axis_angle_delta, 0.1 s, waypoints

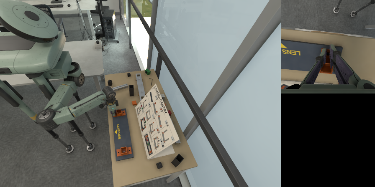R 490 -211 39, 0 0 -100, -18 98 0, 9. Base. Camera 587 -794 939, 12 64 -76, 99 -14 4

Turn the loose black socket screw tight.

position: 0.0 0.0 0.1; rotation: 0.00 0.00 1.00 5.3; gripper: 1.2
base: 0.0 0.0 0.0
